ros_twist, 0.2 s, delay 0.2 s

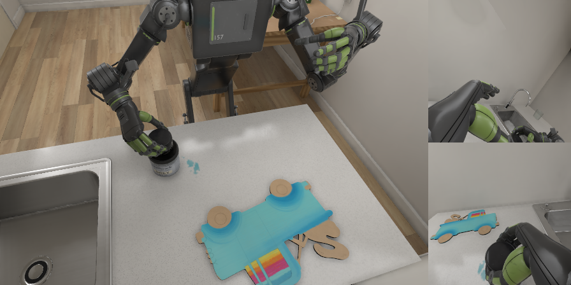R 448 -304 138, 17 69 -70, 97 -23 0, 55, tips 15 10 125, 21 80 125, 3 80 125, -13 78 122, -28 75 109. L 442 70 369, -13 -97 -20, -95 18 -26, 96, tips 15 12 123, 21 -106 124, 4 -106 125, -13 -107 122, -28 -104 102. Camera 886 -292 662, -59 19 -78, 26 97 4

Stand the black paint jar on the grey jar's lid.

right_twist: {linear: {x: -0.002, y: 0.001, z: -0.005}, angular: {x: 0.00, y: 0.00, z: 0.00}}
right_gripper: {position: 0.040}
right_thumb: {thumb_x: 0.000, thumb_y: 0.000, thumb_z: 0.000}
right_index: {index_x: 0.000, index_y: 0.000, index_z: 0.000}
right_middle: {middle_x: 0.000, middle_y: 0.000, middle_z: 0.000}
right_ring: {ring_x: 0.000, ring_y: 0.000, ring_z: 0.000}
right_little: {little_x: 0.000, little_y: 0.000, little_z: 0.000}
left_twist: {linear: {x: 0.000, y: 0.002, z: 0.000}, angular: {x: 0.00, y: 0.00, z: 0.00}}
left_gripper: {position: 0.096}
left_thumb: {thumb_x: 0.000, thumb_y: 0.000, thumb_z: 0.000}
left_index: {index_x: 0.000, index_y: 0.000, index_z: 0.000}
left_middle: {middle_x: 0.000, middle_y: 0.000, middle_z: 0.000}
left_ring: {ring_x: 0.000, ring_y: 0.000, ring_z: 0.000}
left_little: {little_x: 0.000, little_y: 0.000, little_z: 0.000}
